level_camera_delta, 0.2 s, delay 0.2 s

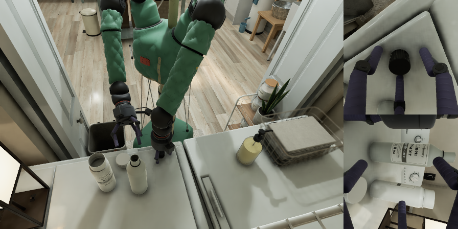R -113 631 412, 33 28 -90, 55 -83 -5, 102. L -3 739 428, 1 100 0, 99 -1 15, 64. Camera 754, 4 75 66, 100 -6 0

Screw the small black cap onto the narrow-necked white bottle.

R500500500500500500500 L501502500500500500460
